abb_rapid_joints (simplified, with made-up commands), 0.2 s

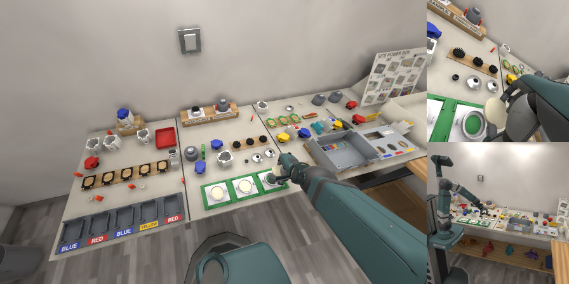R joints -61 2 130 11 0, 265 402 98, 0 0 -100, 48 88 0, 31, tips 15 16 108, 16 78 109, 6 45 65. Torso joints 492. Base. Head 76 55. Camera -43 243 633, 14 56 -82, 97 -24 0
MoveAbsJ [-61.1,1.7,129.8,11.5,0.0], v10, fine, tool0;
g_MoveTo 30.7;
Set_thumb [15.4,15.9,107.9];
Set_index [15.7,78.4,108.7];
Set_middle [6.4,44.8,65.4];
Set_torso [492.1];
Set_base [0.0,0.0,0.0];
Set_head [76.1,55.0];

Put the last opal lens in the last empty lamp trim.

MoveAbsJ [-61.1,5.0,131.5,6.6,0.0], v100, fine, tool0;
g_MoveTo 15.3;
Set_thumb [15.4,18.8,107.5];
Set_index [15.8,75.6,108.6];
Set_middle [6.5,44.8,65.3];
Set_base [0.1,0.0,0.0];
